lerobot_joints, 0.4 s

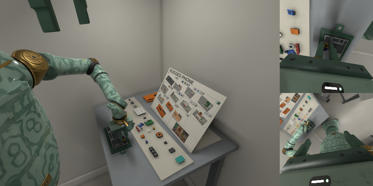R joints 148 -3 -94 63 -89 135 -159, 344 54 598, 0 0 -100, 0 -100 0, 110. L joints 48 68 -82 119 -147 81 -30, 319 312 28, 0 -1 -100, -90 -44 0, 18. Torso joints 378. Base. Camera 479 -217 603, -9 86 -50, 100 5 -8
{"right_j1.pos": 147.9, "right_j2.pos": -3.0, "right_j3.pos": -94.5, "right_j4.pos": 63.0, "right_j5.pos": -89.2, "right_j6.pos": 135.3, "right_j7.pos": -158.9, "right_grip.pos": 100, "left_j1.pos": 48.4, "left_j2.pos": 67.8, "left_j3.pos": -81.6, "left_j4.pos": 119.5, "left_j5.pos": -146.9, "left_j6.pos": 81.4, "left_j7.pos": -30.3, "left_grip.pos": 16, "t1.pos": 377.8, "forward.pos": 0.0, "left.pos": 0.0, "turn_left.pos": 0.0}

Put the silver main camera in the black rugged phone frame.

{"right_j1.pos": 147.9, "right_j2.pos": -3.0, "right_j3.pos": -94.5, "right_j4.pos": 63.0, "right_j5.pos": -89.2, "right_j6.pos": 135.3, "right_j7.pos": -158.9, "right_grip.pos": 100, "left_j1.pos": 50.8, "left_j2.pos": 69.9, "left_j3.pos": -80.2, "left_j4.pos": 120.8, "left_j5.pos": -144.2, "left_j6.pos": 83.6, "left_j7.pos": -32.7, "left_grip.pos": 16, "t1.pos": 377.9, "forward.pos": -0.1, "left.pos": 0.0, "turn_left.pos": 0.0}
